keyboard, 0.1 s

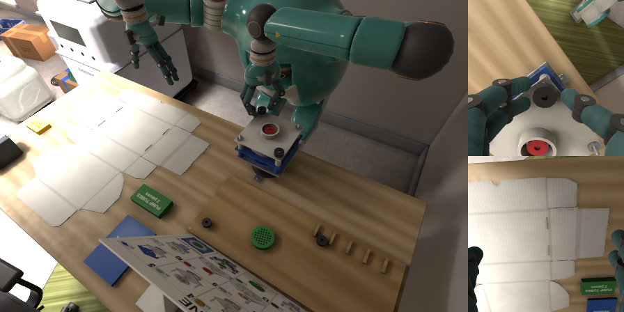R -262 449 709, 0 100 0, 83 0 -56, 126, tips 0 -75 146, 12 74 147, -12 74 147. L 44 516 602, 0 100 0, 96 0 27, 30, tips 0 24 145, 12 -23 147, -12 -23 147. Base. Camera 1406, -5 77 64, 100 7 0

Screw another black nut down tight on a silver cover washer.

L> q12 x1
